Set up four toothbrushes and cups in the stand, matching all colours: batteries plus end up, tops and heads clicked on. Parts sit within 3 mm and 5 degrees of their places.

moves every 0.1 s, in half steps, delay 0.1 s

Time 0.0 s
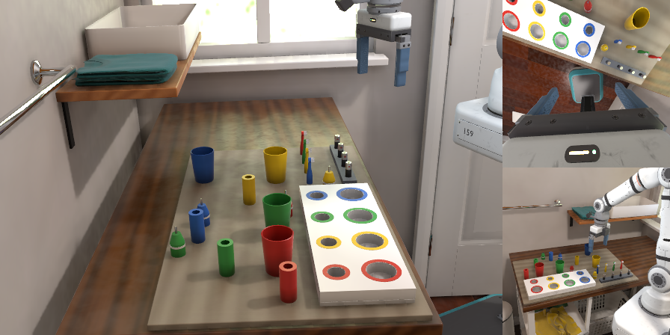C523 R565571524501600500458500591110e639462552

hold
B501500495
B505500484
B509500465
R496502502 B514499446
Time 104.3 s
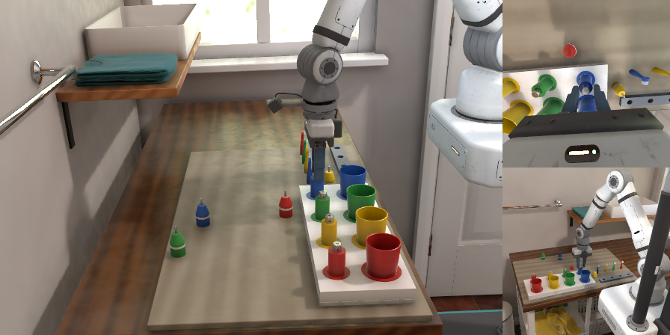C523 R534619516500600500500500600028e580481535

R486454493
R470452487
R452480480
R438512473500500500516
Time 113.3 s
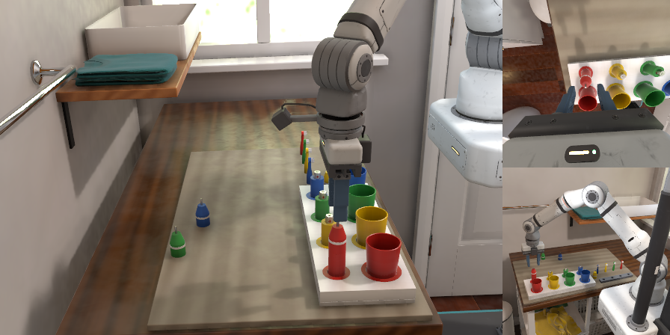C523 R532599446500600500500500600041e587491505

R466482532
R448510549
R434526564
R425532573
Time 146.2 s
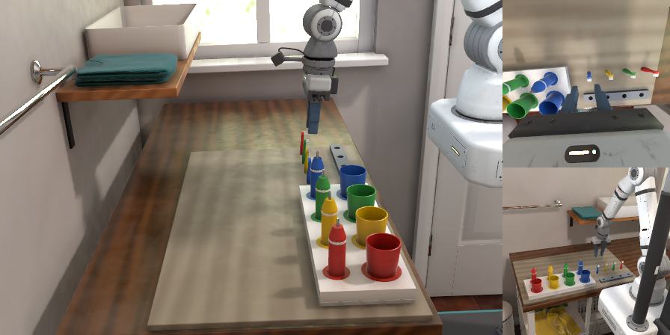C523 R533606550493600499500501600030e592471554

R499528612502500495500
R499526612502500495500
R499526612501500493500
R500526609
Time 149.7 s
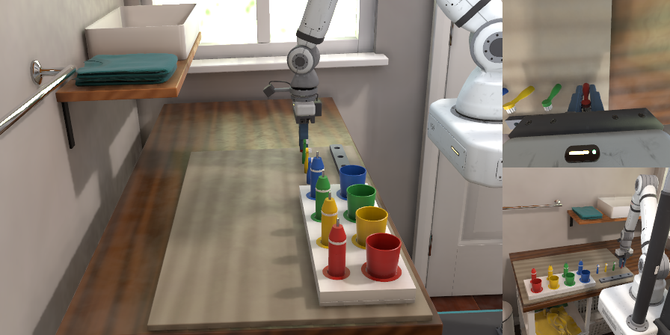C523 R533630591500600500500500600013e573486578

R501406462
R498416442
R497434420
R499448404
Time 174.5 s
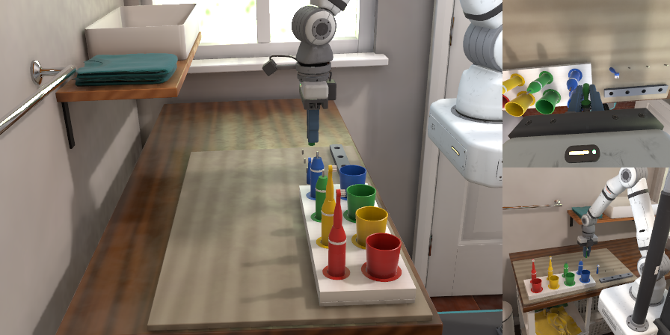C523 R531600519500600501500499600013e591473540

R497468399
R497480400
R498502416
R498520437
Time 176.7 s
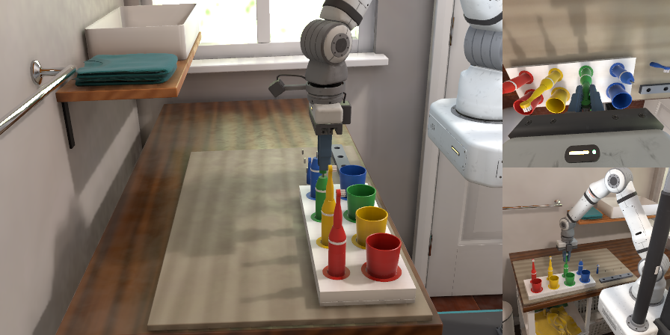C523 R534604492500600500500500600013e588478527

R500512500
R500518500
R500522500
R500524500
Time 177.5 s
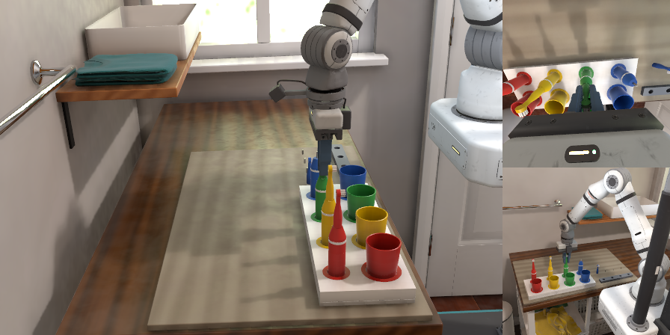C523 R534607492500600500500500600013e587480526

R500510500
R500496500
R500492500
hold
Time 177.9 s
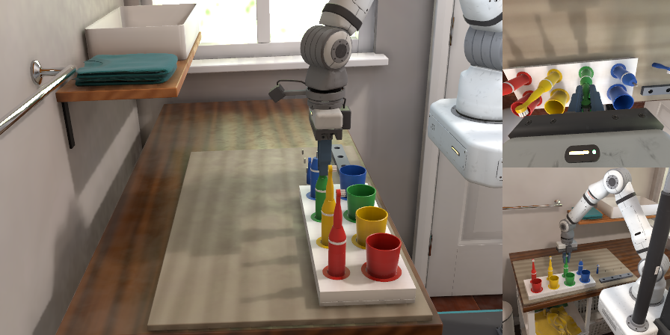C523 R533606492500600500500500600013e587479526

hold
hold
R500504500
R501508502500500500515
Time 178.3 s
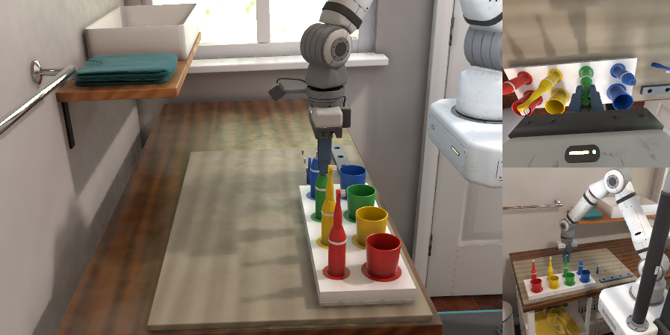C523 R533606492500600500500500600013e587479527

hold
R500502500
hold
hold
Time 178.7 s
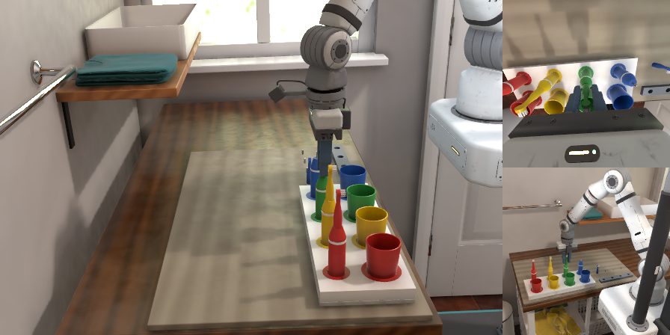C523 R534607492500600500500500600025e587479526

hold
hold
hold
R500482500
R500462500
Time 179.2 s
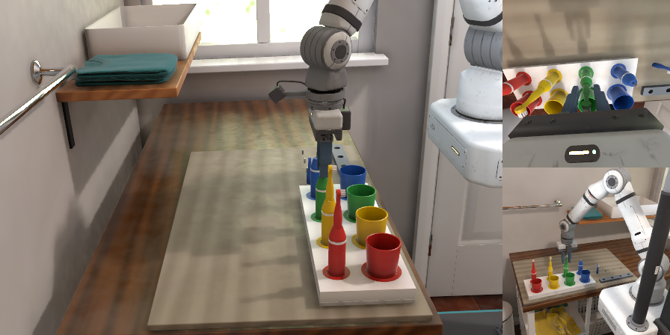C523 R533606492500600500500500600028e587479527

R501430502
R502404504
R502392505
R501396508
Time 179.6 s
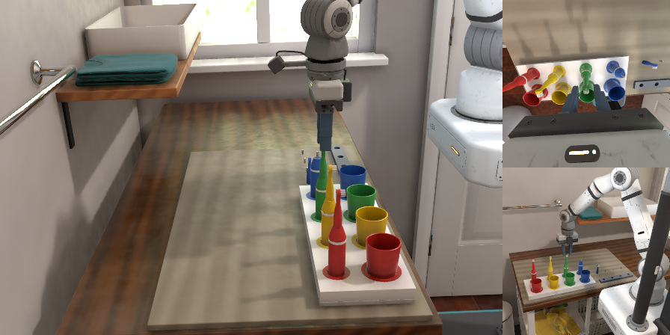C523 R534588493500600500500500600028e596472532

R499418513
R498446521500500500503
R498488536
R499526553
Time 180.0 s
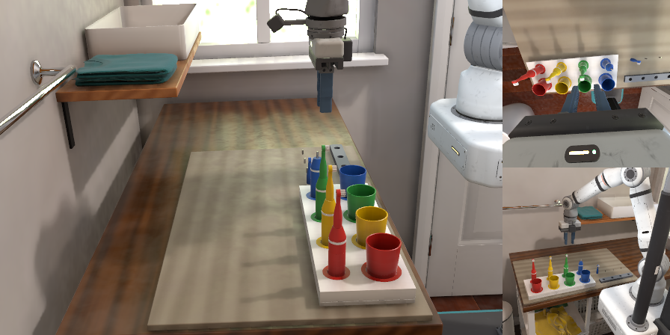C523 R534576497500600500500500600031e602469538

R500556570
R500568583
R498572590
R498572590
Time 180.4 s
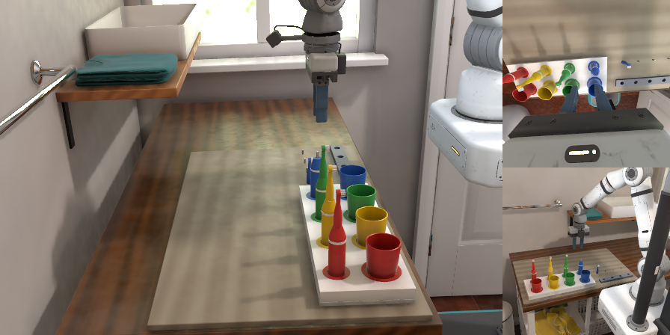C523 R533589513500600500500500600031e598470541

R500574590
R500574590
R498572590
R499570588
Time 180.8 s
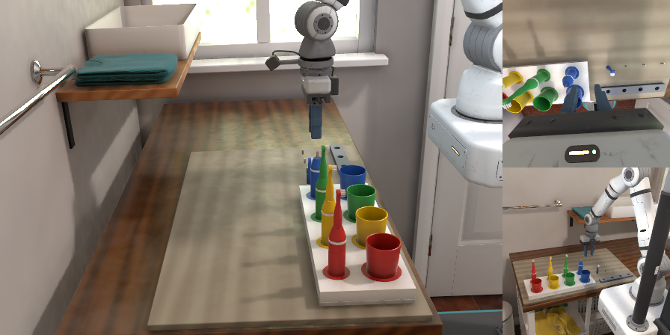C523 R533604532500600500500500600031e590473546

R499566577
R500558564
R499542542
R501528522
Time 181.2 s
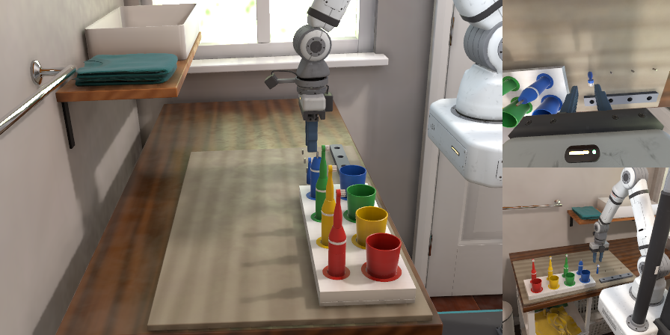C523 R533616545500600499500501600031e582477550

R501514506
hold
hold
hold
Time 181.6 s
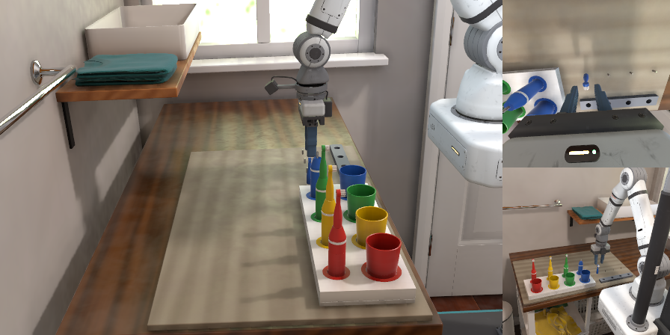C523 R533618546500600500500500600031e579479552

hold
R500518500
R500538500
R500560500
R500570500
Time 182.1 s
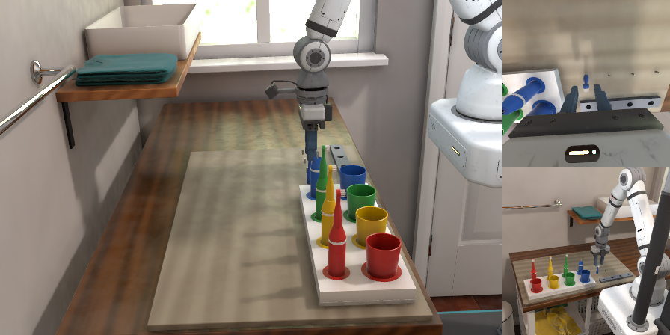C523 R533624546500600500500500600031e574483551

R500560500
R500538500500500500469
R500518500
hold
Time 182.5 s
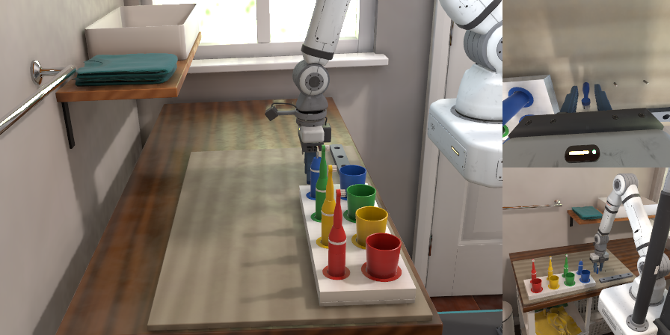C523 R533634546500600500500500600031e567488550

hold
R500500500
hold
hold
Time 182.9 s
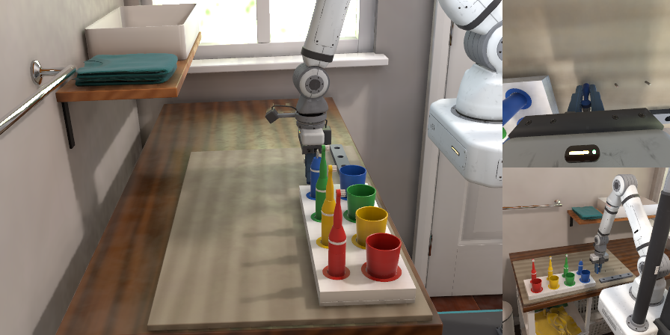C523 R533635546500600500500500600013e566489550

hold
R500488500
R501470497
R500446489
R499426478
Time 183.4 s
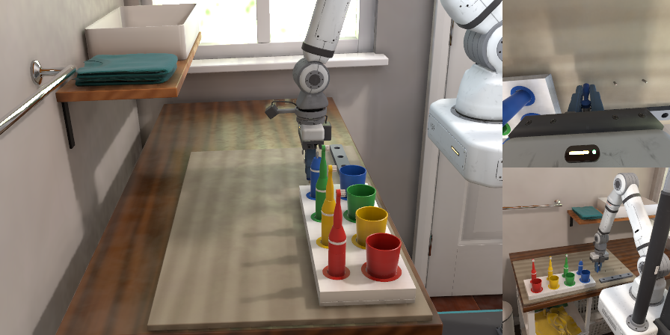C523 R533629545500600500500500600013e571485550

R497418460
R497422444
R496428432
R494432426
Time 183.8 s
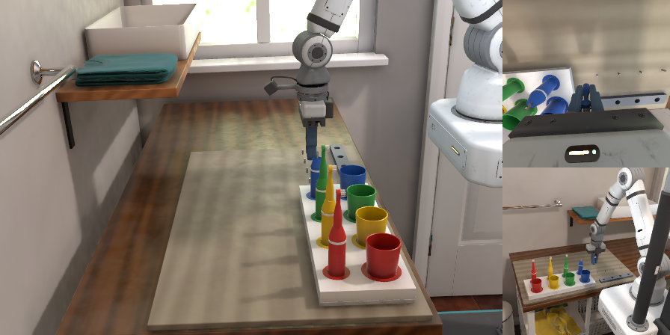C523 R532613535500600500500500600013e583477546

R495436424
R494444426
R494454437
R496468451
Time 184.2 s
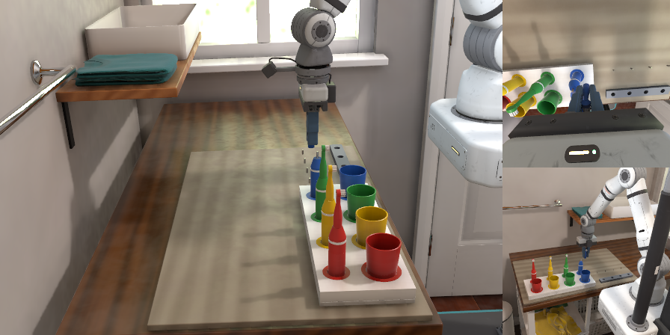C523 R531601520500600500500500600013e590473541

R498486470
R500502485
R499506494
hold
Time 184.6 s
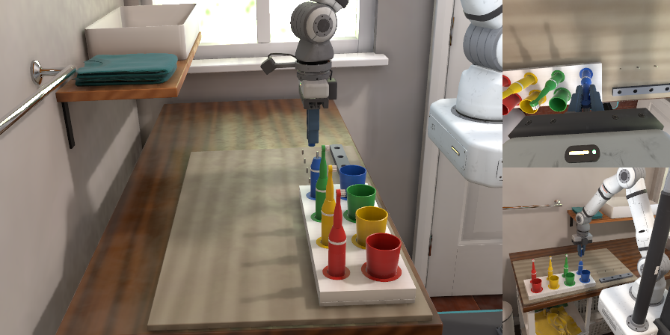C523 R531600516500600500500500600013e590474539

R500500500
hold
hold
R506502499
R512504501
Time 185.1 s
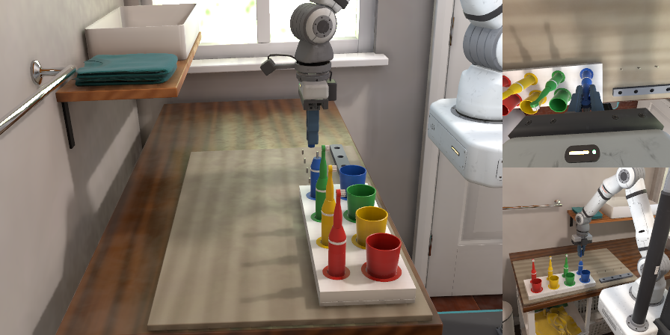C523 R531600516500600500500500600013e590474539

R515504500
R513506501
R508508499
R504510500
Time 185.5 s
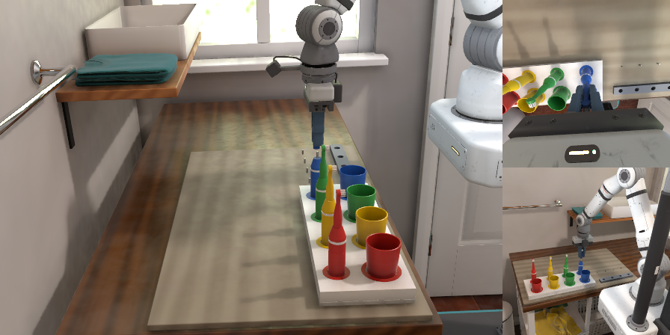C523 R533601516500600500500500600013e591473539

R502516499
R500518500
R500514500
hold
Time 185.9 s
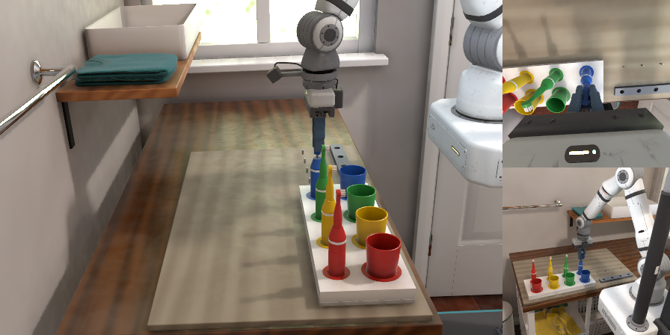C523 R533604515500600500500500600013e589474539

hold
R500510500
R500518500
R500520500
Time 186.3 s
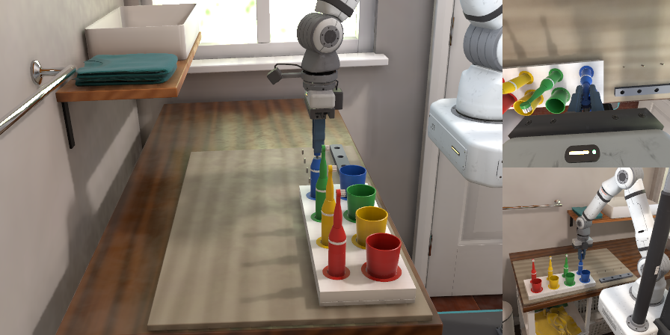C523 R533605515500600500500500600013e589475538

R501522502
R501528502
R500526500
R500526500
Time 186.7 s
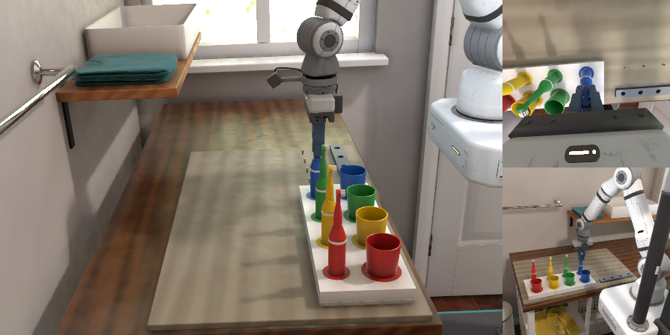C523 R534606516500600500500500600013e588475538

R500524500
R500510500
R500496500
R500492500
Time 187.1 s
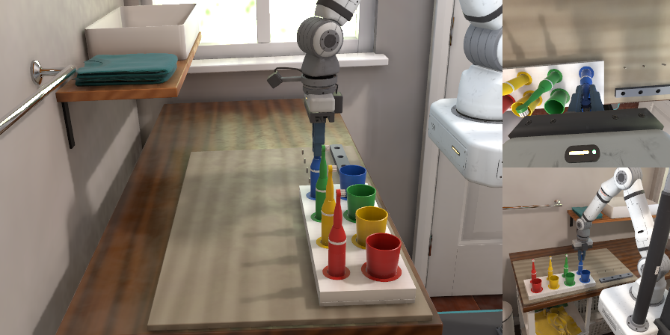C523 R533606516500600500500500600013e588475538

hold
hold
hold
R500504500
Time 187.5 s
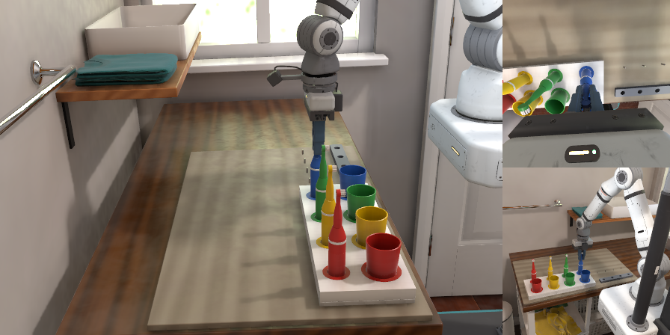C523 R533606516500600500500500600013e589475538

R501508502500500500515
hold
R500502500
hold
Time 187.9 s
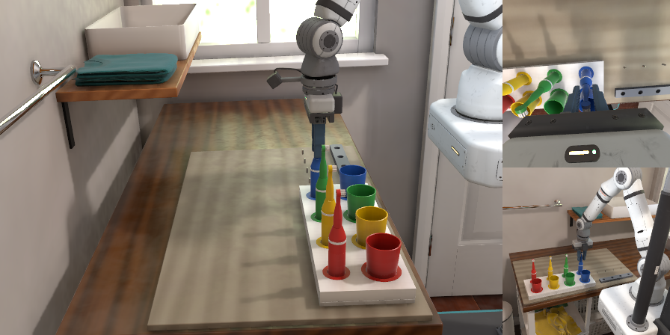C523 R533607516500600500500500600028e588475538

hold
hold
R500486500
R500470500
R502444499
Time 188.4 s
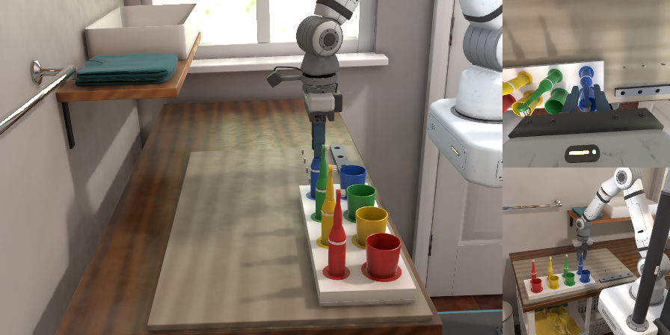C523 R533604516500600500500500600028e590474539

R503422501500500500532
R507406501
R515404500
R532410499
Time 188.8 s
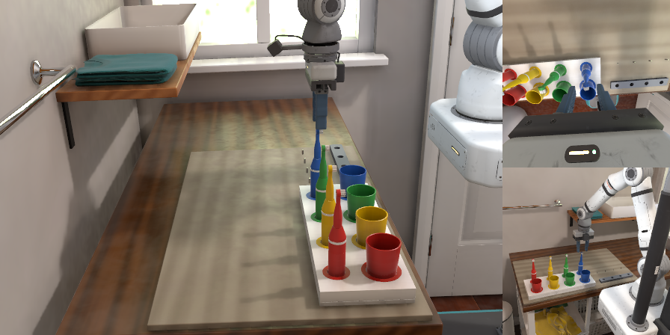C523 R535586516500600500500500600049e602468543

R546418499
R551434501
R547450501
R533468501
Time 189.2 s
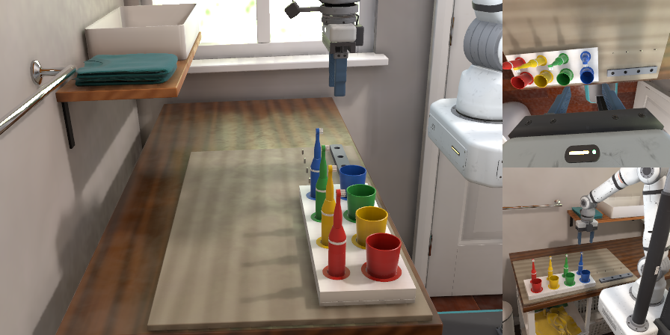C523 R545572516500600500500500600060e616463548

R522482499
R511492500
hold
hold
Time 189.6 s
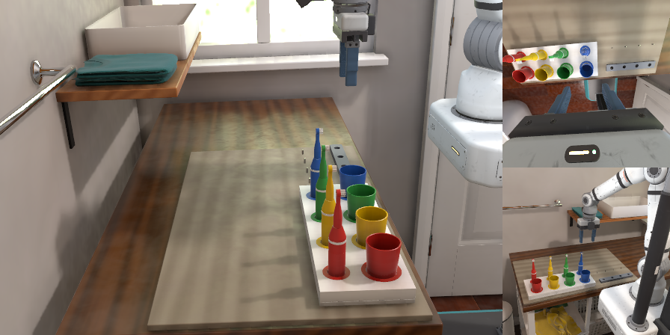C523 R548569516500600500500500600060e620463550

hold
hold
hold
hold
